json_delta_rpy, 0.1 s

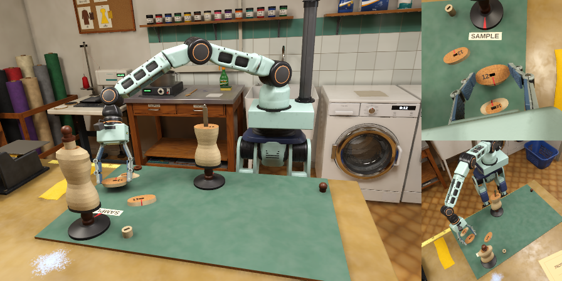R 535 -509 54, 45 14 -88, 29 -96 0, 88. Base. Camera 1316 48 517, -90 -24 -36, -24 97 -5

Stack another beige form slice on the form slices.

{"arm": {"position": {"x": -2.5, "y": 12.5, "z": 21.1}, "rotation": {"roll": 0.1, "pitch": 0.1, "yaw": -0.6}, "grip": 0.57}}
